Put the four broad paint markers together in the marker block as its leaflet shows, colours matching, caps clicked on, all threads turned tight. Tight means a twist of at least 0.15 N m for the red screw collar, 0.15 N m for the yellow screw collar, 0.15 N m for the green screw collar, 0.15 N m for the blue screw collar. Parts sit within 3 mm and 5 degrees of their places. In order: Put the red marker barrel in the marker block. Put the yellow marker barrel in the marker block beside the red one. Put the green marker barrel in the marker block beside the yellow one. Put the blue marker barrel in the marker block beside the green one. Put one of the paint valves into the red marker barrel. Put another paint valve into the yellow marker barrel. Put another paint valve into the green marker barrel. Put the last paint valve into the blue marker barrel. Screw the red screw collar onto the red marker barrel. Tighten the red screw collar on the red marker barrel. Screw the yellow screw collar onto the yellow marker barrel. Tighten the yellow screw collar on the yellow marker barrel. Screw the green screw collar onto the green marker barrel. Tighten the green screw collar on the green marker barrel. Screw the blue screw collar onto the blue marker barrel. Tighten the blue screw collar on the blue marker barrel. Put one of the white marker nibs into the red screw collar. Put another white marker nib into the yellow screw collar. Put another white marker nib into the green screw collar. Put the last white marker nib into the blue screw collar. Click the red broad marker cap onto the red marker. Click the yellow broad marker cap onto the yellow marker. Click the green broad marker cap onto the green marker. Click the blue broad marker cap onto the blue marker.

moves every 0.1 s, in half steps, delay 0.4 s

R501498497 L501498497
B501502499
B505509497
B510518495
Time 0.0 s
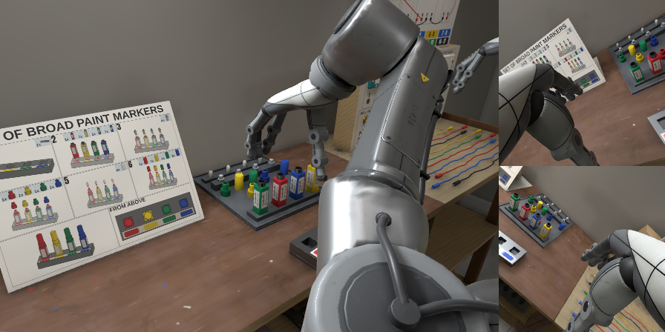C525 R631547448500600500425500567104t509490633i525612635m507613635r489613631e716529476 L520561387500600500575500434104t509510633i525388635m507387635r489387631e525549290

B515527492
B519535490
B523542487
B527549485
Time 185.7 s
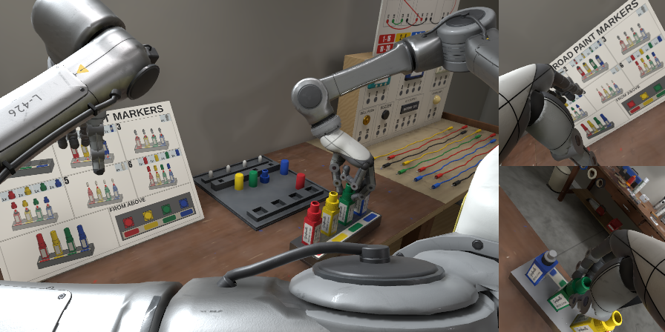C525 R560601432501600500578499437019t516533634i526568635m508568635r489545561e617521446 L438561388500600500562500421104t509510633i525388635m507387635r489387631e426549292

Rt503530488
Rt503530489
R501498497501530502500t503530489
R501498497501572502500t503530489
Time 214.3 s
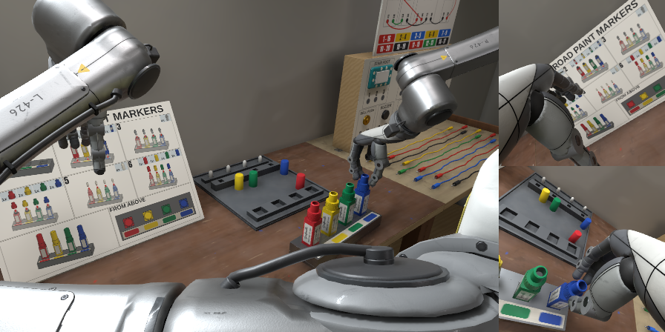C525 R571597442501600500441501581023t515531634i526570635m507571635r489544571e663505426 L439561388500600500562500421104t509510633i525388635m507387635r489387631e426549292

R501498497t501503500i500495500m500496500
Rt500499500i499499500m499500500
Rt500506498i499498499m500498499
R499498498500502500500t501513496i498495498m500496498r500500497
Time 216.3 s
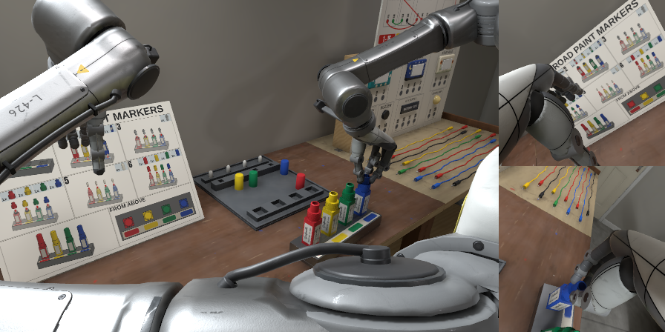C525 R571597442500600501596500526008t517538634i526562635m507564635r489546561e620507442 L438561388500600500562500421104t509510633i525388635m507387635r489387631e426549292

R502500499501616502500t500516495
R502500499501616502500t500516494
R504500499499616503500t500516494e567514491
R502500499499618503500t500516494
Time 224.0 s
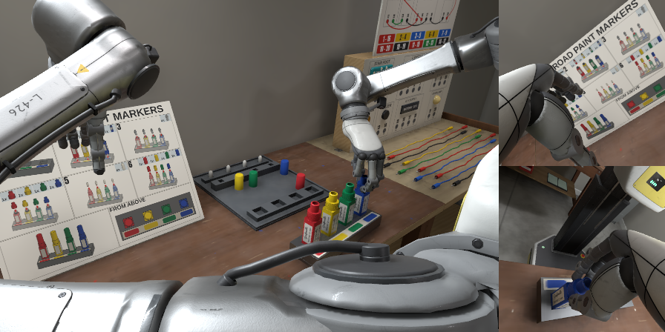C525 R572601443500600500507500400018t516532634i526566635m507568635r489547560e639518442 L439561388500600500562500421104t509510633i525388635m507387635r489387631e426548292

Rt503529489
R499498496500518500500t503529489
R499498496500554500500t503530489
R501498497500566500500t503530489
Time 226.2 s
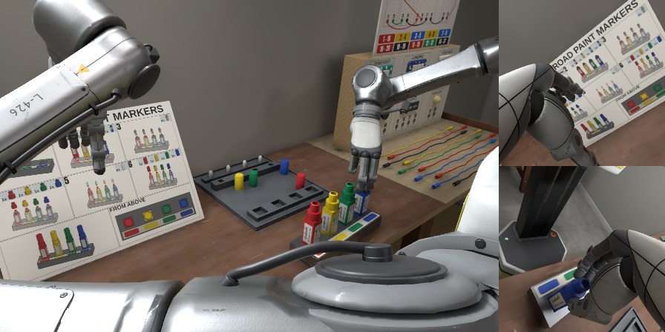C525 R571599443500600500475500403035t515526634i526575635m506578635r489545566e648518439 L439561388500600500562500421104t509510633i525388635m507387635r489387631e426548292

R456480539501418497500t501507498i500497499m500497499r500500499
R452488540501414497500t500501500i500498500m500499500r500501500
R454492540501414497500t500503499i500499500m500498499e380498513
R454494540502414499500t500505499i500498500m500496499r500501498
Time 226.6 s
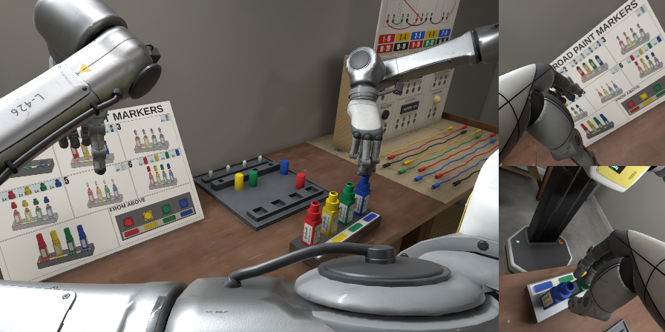C525 R568589446499600500501500400026t515530634i525573635m507572635r489543571e636514442 L439561388500600500562500421104t509510633i525388635m507387635r489387631e426549292

R454498540502412499500t500498500i500499500m500500501r500500501
R454502540504414499500m500501501e400482490
R455502542504414499500t499495501e407474484
R455500542504414499500e421480483
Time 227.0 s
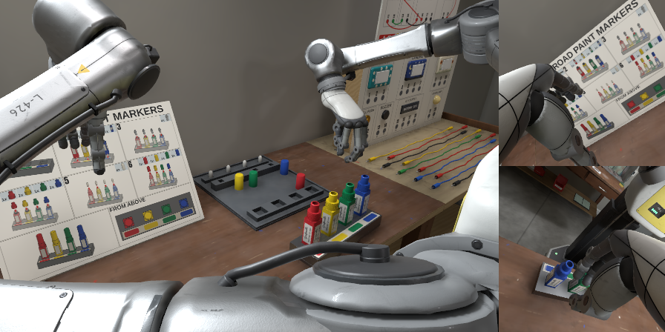C525 R557586456499600499564500423019t516534633i525571635m507569634r489544571e614514445 L439561388500600500562500421104t509510633i525388635m507387635r489387631e426548292

R455504542504412499500
R455506544504412499500
R455508544502414499500
R456508541503414501500
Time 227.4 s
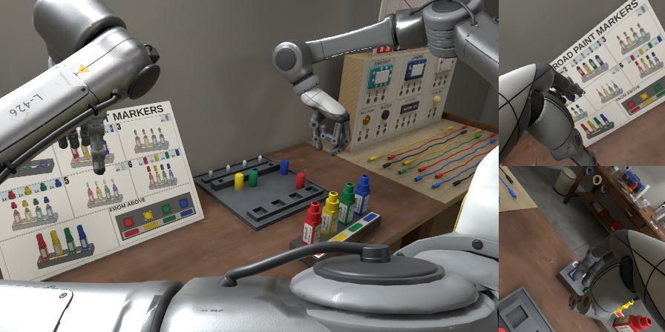C525 R547587465500600499596500473023t515531634i525570635m507570635r489544572e597510442 L438561388500600500562500421104t509510633i525388635m507387635r489387631e426549292

R456508541503414501500
R456508541503412501500
R456510541503412501500
R457512543503414501500
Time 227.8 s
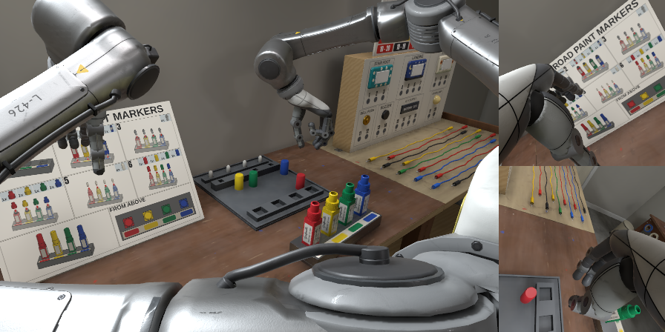C525 R538589474500600499594500534023t515531634i525570635m507570635r489544572e590509440 L438561388500600500562500421104t509510633i525388635m507387635r489387631e426549292

R457514543503416501500
R455514544503416503500
R451518549503430503500
R440524561503462503500
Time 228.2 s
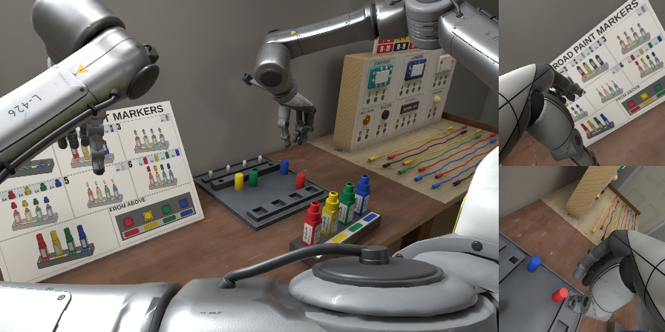C525 R528591483501600499557500582023t515531634i525570635m507570635r489544572e592508440 L438561388500600500562500421104t509510633i525388635m507387635r489387631e426549292

R428532569
R424540570
R430544564
R446548553
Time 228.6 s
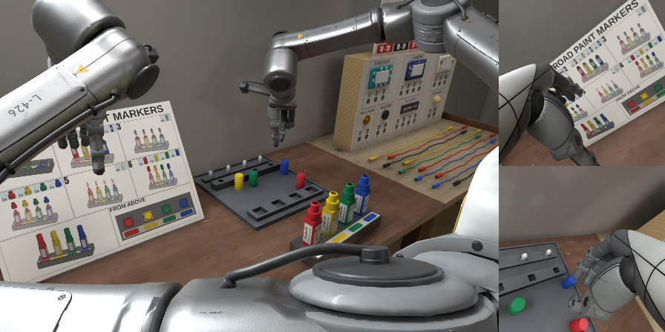C525 R517595494501600500515500599023t515531634i525570635m507570635r489544572e592513442 L439561388500600500562500421104t509510633i525388635m507387635r489387631e426549292

R463546537
R483542518
R495532506
R503516501
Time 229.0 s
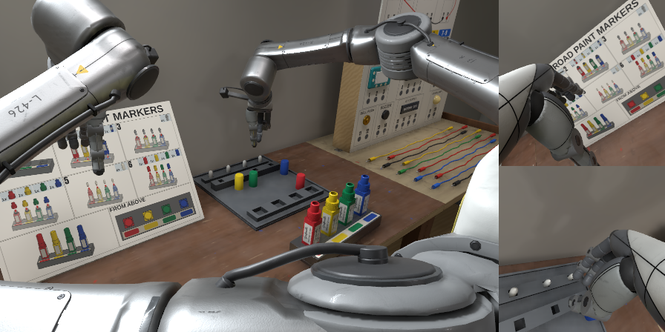C525 R504603506501600499514501599023t515531634i525570635m507570635r489544572e573529439 L438561388500600500562500421104t509510633i525388635m507387635r489387631e426549292

hold
hold
hold
R501516497t500503500i500498500m500497500
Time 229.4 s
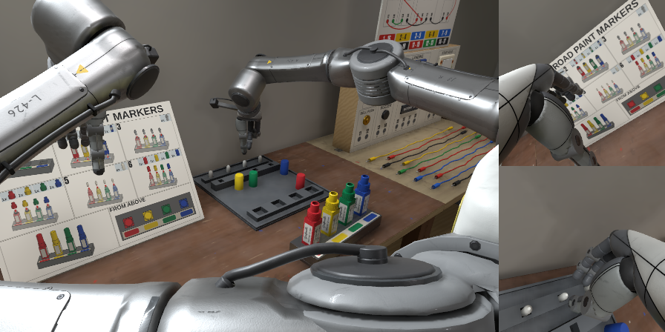C525 R500611510500600500514500599023t515531634i525570635m507570635r489544572e568536437 L438561388500600500562500421104t509510633i525388635m507387635r489387631e426548292

R501532497i500499500m500498499r500500499
R503542497t501507499i500498500m500496499r500500497
R503538497500498500500t500501500m500498500r500499500
R503532497t500503500i500496500m500496500r500500501
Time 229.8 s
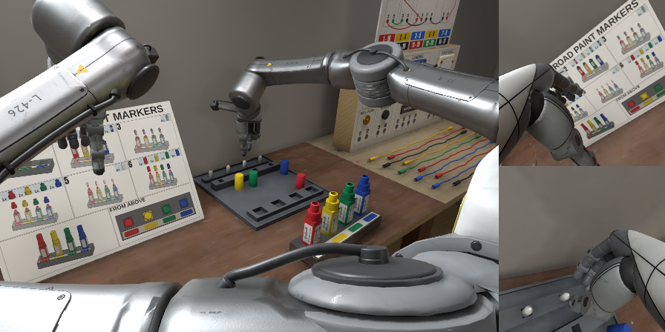C525 R500612510500600500514500599022t515531634i525570635m507570635r489544572e568537437 L438561388500600500562500421104t509510633i525388635m507387635r489387631e426548292

R503520497500500500500t500502501m500496501
R503508497i500496500m500495500
R503502497t501504500i500496500m500495500
Rt501505500i500496500m500495500
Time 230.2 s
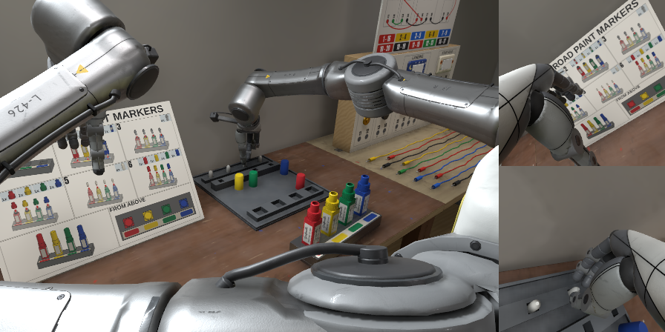C525 R500621510500600500513500599014t516536634i525566635m507565635r489543571e566543436 L438561388500600500562500421104t509510633i525388635m507387635r489387631e426549292

Rt501505500i500496500m500495500
Rt500499500i500496500m500500499
Rt500499499i500496500m500501499
Ri500495500
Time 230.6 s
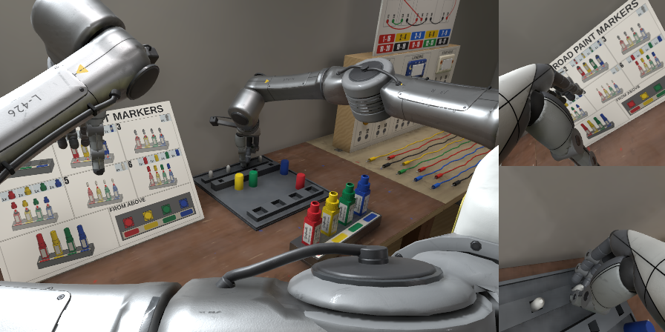C525 R500622510500600500514500599007t517539635i525562635m507561636r489544572e565544436 L438561388500600500562500421104t509510633i525388635m507387635r489387631e426548292

Rt501505499i500500499m500498500
Rt501509498i499499499m500496499r500500498
Rt501511497m500495498r500500497
R505498496t501509498i499497499m500495498r500500497
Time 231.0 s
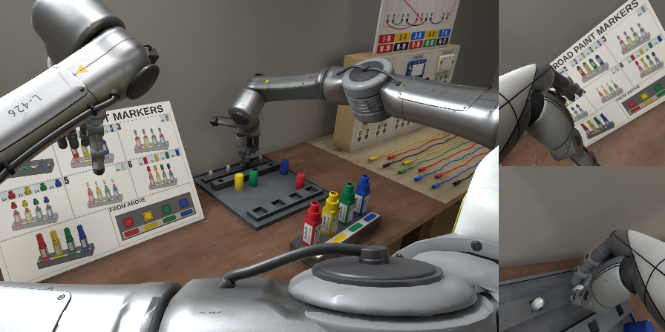C525 R500622510500600500514500599006t516538634i526557636m507562635r489544572e565544436 L438561388500600500562500421104t509510633i525388635m507387635r489387631e426549292

R507496496t500507498r500500497
Rt500507498i499496498r500500497
Rt500507498m499494497r500500497
hold
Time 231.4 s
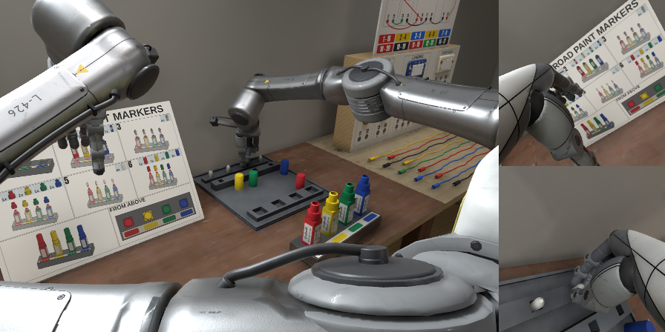C525 R500622510500600500514500599003t517541634i525559635m507561636r489544569e565544436 L438561388500600500562500421104t509510633i525388635m507387635r489387631e426549292

Rt500507498r500500497
R503486497
R505466494t500508498m500495498r500501497
R508444481500506500500t500508498
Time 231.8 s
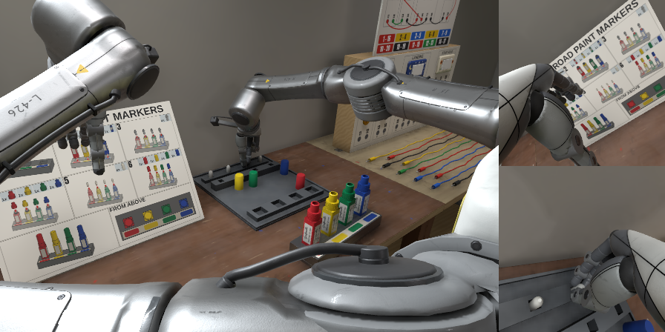C525 R500622510500600500514500599003t517540634i525558635m506561635r489544565e566543436 L438561388500600500562500421104t509510633i525388635m507387635r489387631e426549292

R518430457500518500500t500508498i500497500r500501498
R527426435500526500500t500508497i500497499r500501498
R533432418500530500500t500509497i499496499m500494497
R535440407499532498500t500510497m500493497r499501499
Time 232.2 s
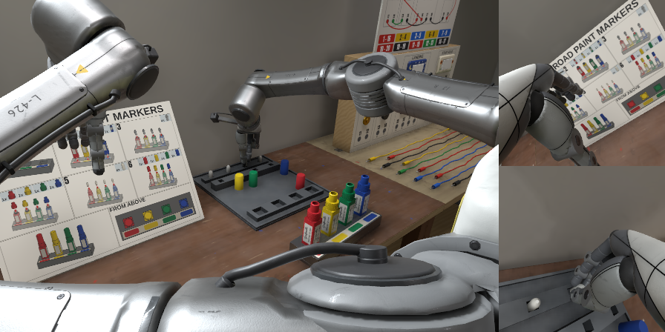C525 R501614507500600500517500599003t517541635i525558635m507561635r489545562e568538437 L438561388500600500562500421104t509510633i525388635m507387635r489387631e426549292

R538448402499534496500t500510497
R537454400499534496500t500510497
R537458400499534496500t500510496i499496498r500501500
R539460397497532497500t500510496e505456488
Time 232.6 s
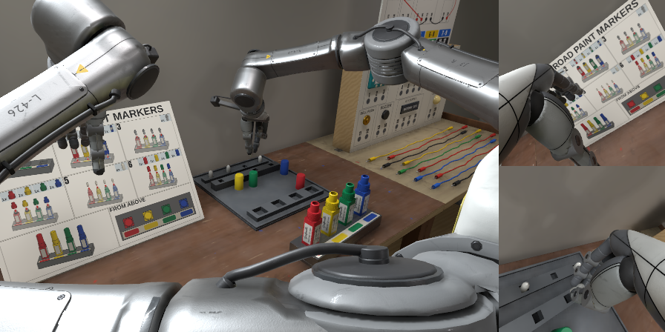C525 R507601490499600502537499593002t517541634i525558635m507561636r489546560e576521439 L438561388500600500562500421104t509510633i525388635m507387635r489387631e426549292

R541464397497532499500t500510497
R541466397497534499500t499510497
R541468397497534497500t499510497
R541472397496532495500t499510497
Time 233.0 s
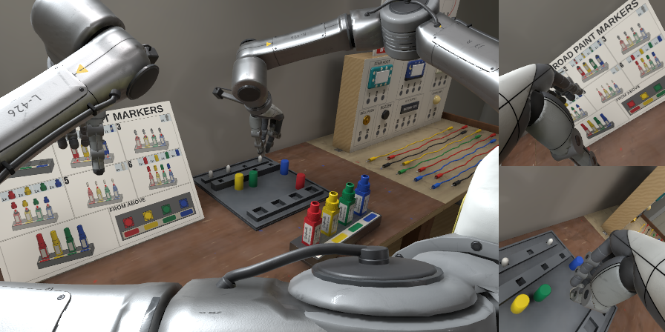C525 R515593470500600503557498582002t517541634i525558635m507561636r489547560e579510437 L438561388500600500562500421104t509510633i525388635m507387635r489387631e426549292

R540474395499532496500t499510497
R539474393499534496500t499510497e488470483
R539476393497534497500t499510497e484462476
R539480393497534497500t499510497m499492496e488470481
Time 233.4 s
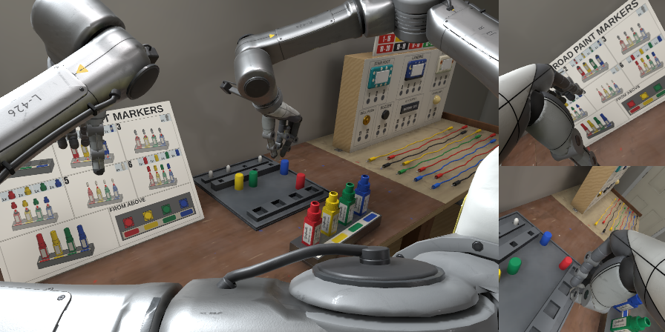C525 R523587449501600502575498567002t517541634i525558635m507561636r489547560e582503436 L438561388500600500562500421104t509510633i525388635m507387635r489387631e426549292

R540486395497532497500t499510497e490486488
R539492404497530497500t499510497
R534500416497526497500t499510497m500493497
R526510435497520499500t499510497
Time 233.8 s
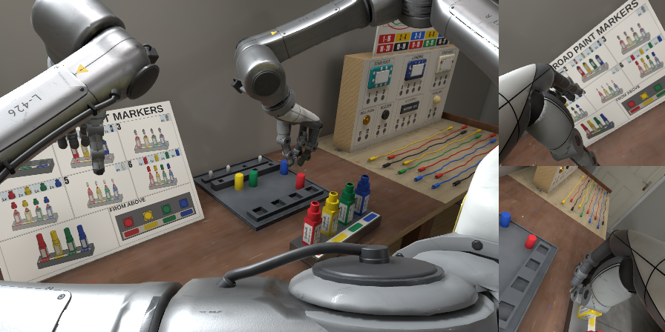C525 R531582427502600503588497547002t517541634i525558635m507560635r489547560e581496432 L438561388500600500562500421104t509510633i525388635m507387635r489387631e426549292

R515522462497512499500t499510497
R507524483t499510496i500497499
Rt498510496
Rt498510496
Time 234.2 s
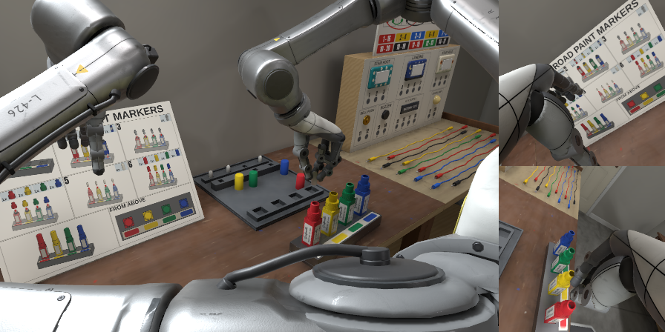C525 R537583412503600502594496533002t517541634i525558634m507560635r489547560e579495430 L438561388500600500562500421104t509510633i525388635m507387635r489387631e426549292

Rt498508498i499498500
Rt498506499i499499500m500494497
Rt498506498
Rt498507498
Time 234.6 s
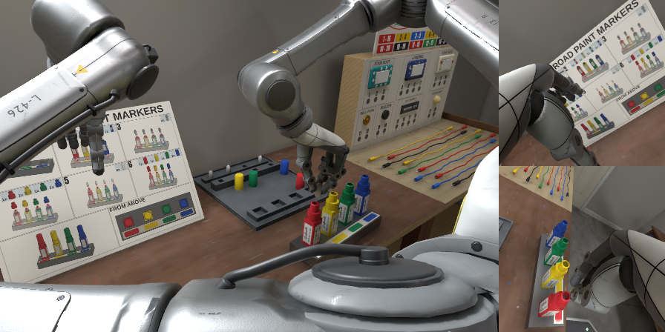C525 R537586411504600501595496532002t517541634i526558635m507561635r489547560e578497431 L438561388500600500562500421104t509510633i525388635m507387635r489387631e426549292

R501502502t498507497
Rt498507498
R503500501t498507498
Rt498507498
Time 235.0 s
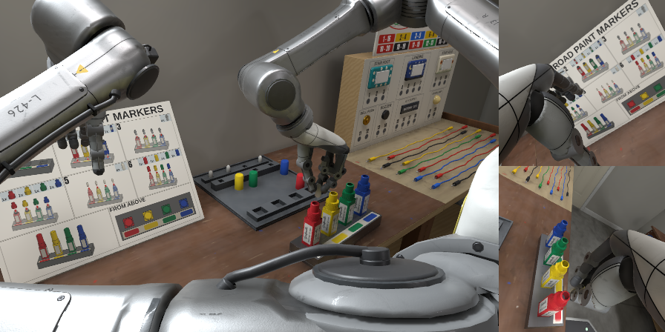C525 R537586411504600501595496532003t517540634i525558635m507560635r489547560e578497431 L438561388500600500562500421104t509510633i525388635m507387635r489387631e426549292

Rt498507498
Rt498507498
R503504501499500503500t498507498
R503508501499500504500t498507498
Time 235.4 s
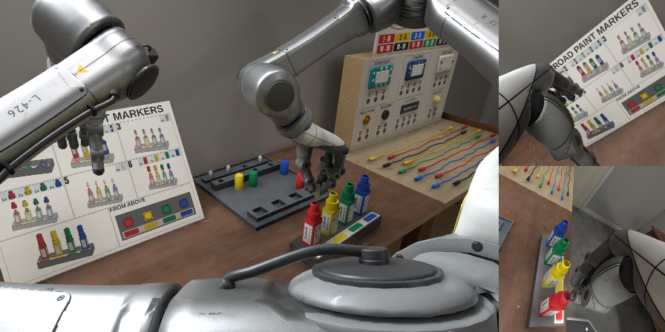C525 R537586411504600501595496532003t517540634i525558635m507560635r489547560e577497431 L438561388500600500562500421104t509510633i525388635m507387635r489387631e426549292

R503512501t498507497
R503512501t497507497
R502510499t497507498
Rt498507498
R504502499t498507498
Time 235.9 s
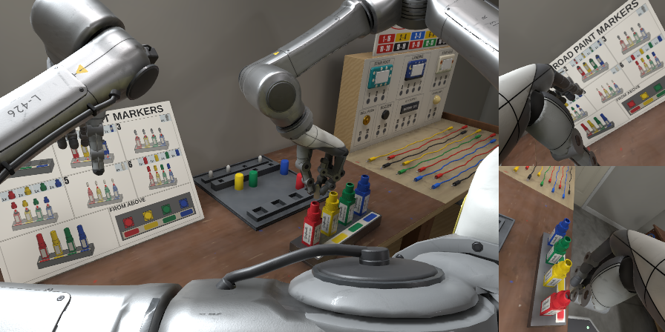C525 R537588411502600501595498532003t517540634i525558635m507560635r489547560e578498432 L438561388500600500562500421104t509510633i525388635m507387635r489387631e426549292

R504500499t498508498
Rt498508498
Rt498507498
Rt498507498
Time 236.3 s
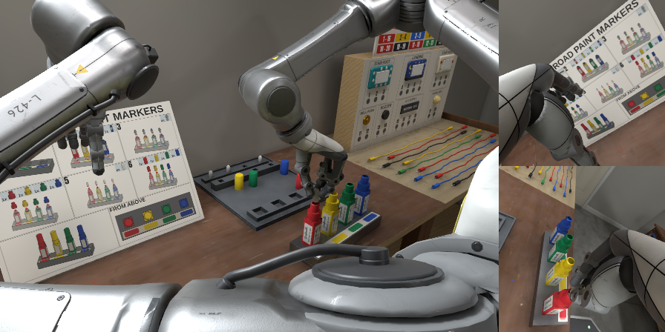C525 R537589411502600501595498532003t517540634i525558635m507560635r489547560e577499432 L438561388500600500562500421104t509510633i525388635m507387635r489387631e426549292

R502500499t498507498
R502504499t498507498
R504508499t498507497
R504512499t498507497
R504514499t498507498
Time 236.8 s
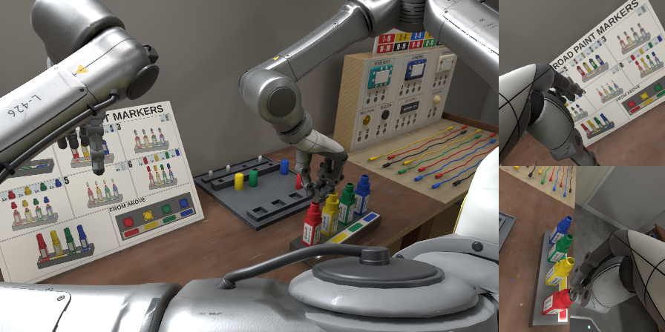C525 R537589411502600501595498532003t517540634i525558635m507560635r489547560e577499432 L438561388500600500562500421104t509510633i525388635m507387635r489387631e426549292

R502512499t498507498
R502508499t498507498
Rt498507498
Rt498507498
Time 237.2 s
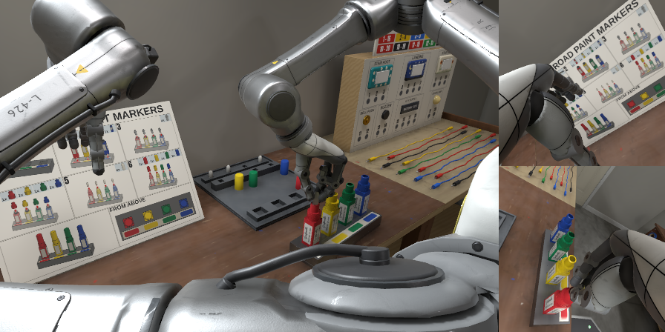C525 R537592411502600501595498532003t517540634i525558635m507560635r489547560e577501432 L438561388500600500562500421104t509510633i525388635m507387635r489387631e426549292

Rt498507498
Rt498506498m499496498
Rt499502500i500499500m500499500
Rt500499500i500501500m500501500
hold
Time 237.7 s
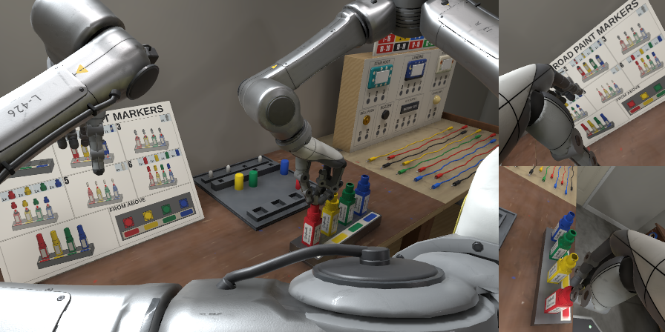C525 R537593411502600501595498532003t517540634i525558635m507560635r489547560e576501433 L438561388500600500562500421104t509510633i525388635m507387635r489387631e426549292

Ri500502500m500501500
Rt500499500m500502500
Rt500497500i500504500m500504500
Rt499494499i500507500m500508500r500499503
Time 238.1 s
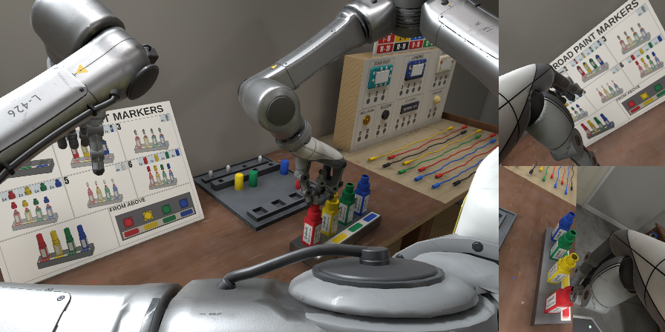C525 R537593411502600501595498532006t516538635i525559635m507561635r489547560e576501433 L438561388500600500562500421104t509510633i525388635m507387635r489387631e426549292

Rt499495499i500507500m500508500r500497506
Rt500498500m500505501r501497507
R504494499m500500501r500498507
R502478499
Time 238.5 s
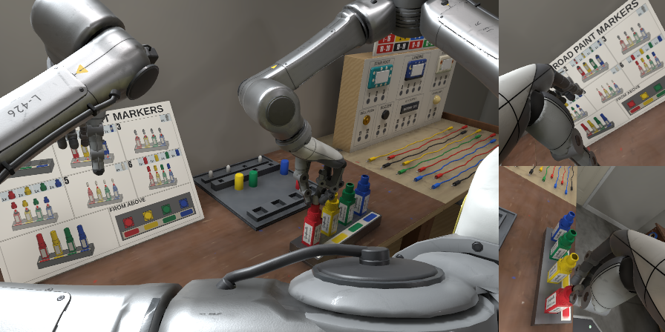C525 R537593411502600501595498532012t516536634i525563635m507565635r489547561e576501433 L438561388500600500562500421104t509510633i525388635m507387635r489387631e426549292

R498460507500498500500t500498500i500503500m500501500r500500503
R485452532500488500500r500500502e513474494
R471458560501478502500e508478493
R460472580501472502500e503492497
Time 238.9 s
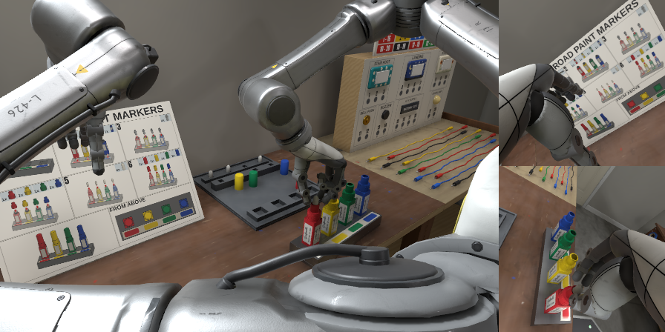C525 R537591411502600501595498532018t516533634i525567635m507569636r489543569e577501432 L438561388500600500562500421104t509510633i525388635m507387635r489387631e426549292

R455488590501470502500e496504499
R453498595500468500500
R451504595503466501500
R451508595503466503500
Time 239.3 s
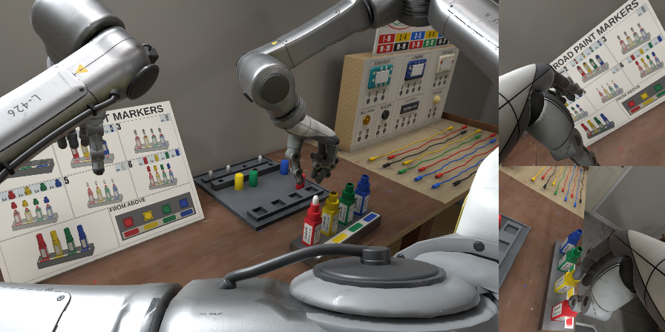C525 R530583424502600500589499546023t515531634i525570635m507570636r489543571e579496431 L438561388500600500562500421104t509510633i525388635m507387635r489387631e426549292

R453512595503466503500
R453516595503468501500
R452520593503468501500
R452522593503466503500
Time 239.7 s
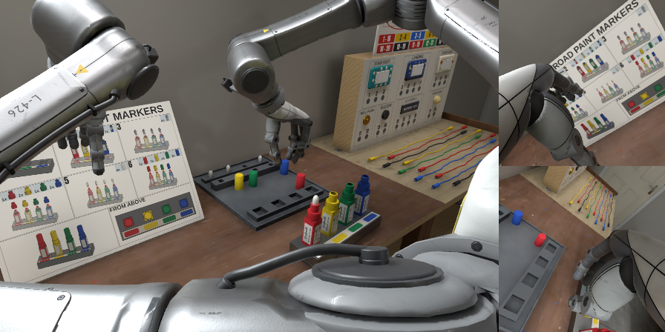C525 R520584442502600500578499563023t515531634i525570635m507570636r489543571e577499432 L438561388500600500562500421104t509510633i525388635m507387635r489387631e426549292

R452524593501466504500
R454526592501466504500
R454528592503466503500
R453532590503466503500
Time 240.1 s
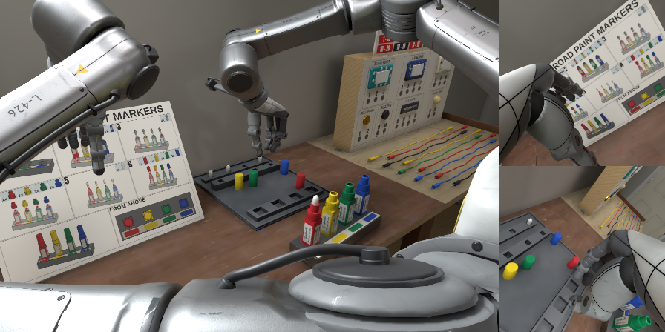C525 R510588461502600500561499579023t515531634i525570635m507570636r489543571e574505433 L438561388500600500562500421104t509510633i525388635m507387635r489387631e426549292

R453536590503468503500
R456542585503468503500
R458546580503468503500
R466550565504472505500
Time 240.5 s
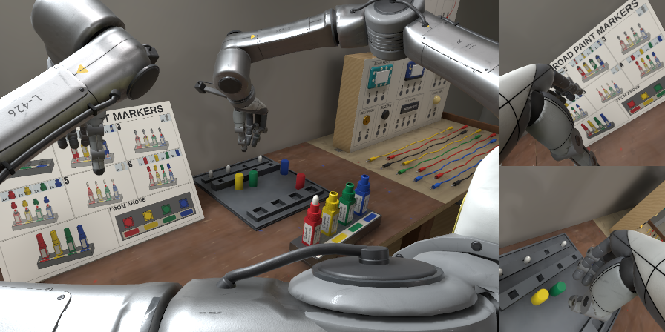C525 R499594480501600499541500591023t515531634i525570635m507570636r489543571e569515434 L438561388500600500562500421104t509510633i525388635m507387635r489387631e426549292

R476550550504478505500
R486544528503486503500
R495536512
R500522500
